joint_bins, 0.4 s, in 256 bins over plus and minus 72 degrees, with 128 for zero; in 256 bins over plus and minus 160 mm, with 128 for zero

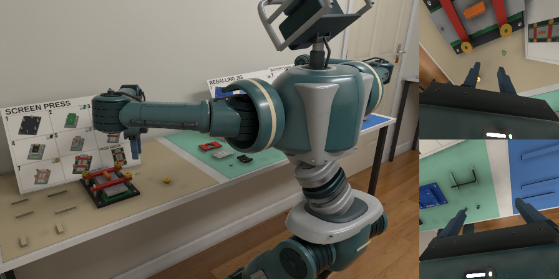R joints 95 77 -91 102 -88 94 -155, 417 -418 139, -1 1 -100, 0 -100 -1, 110. L joints 100 62 -104 96 -86 84 -91, 472 347 107, 0 0 -100, 83 -56 0, 39. Torso joints 346. Base. Camera -516 714 564, 77 -52 -37, -57 -82 -2

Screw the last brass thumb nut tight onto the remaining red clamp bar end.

128 128 128 128 128 128 128 255 131 131 126 147 127 128 205 91 127 128 128 128
